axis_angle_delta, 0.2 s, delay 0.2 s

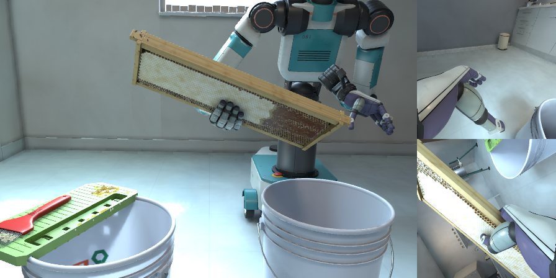R 634 -330 616, 69 21 69, 72 -32 -62, 22, tips 16 44 119, 20 82 123, 4 80 126, -12 78 120, -28 78 107. L 383 120 497, 65 -12 -75, -18 -98 0, 93, tips 15 10 122, 21 -103 119, 4 -105 123, -13 -106 119, -28 -102 98. Camera 1421 -375 705, -97 0 -24, 0 100 2

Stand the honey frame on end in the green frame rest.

right position: -0.3 -4.2 2.2; rotation: -0.33 -0.43 -0.84 18.4; gripper: 0.7; thumb: 0.0 2.5 -1.5; index: 0.0 -1.2 0.0; middle: 0.1 -3.0 -0.9; ring: 0.0 -0.7 -0.1; little: 0.0 0.0 0.0
left position: -0.1 0.1 0.0
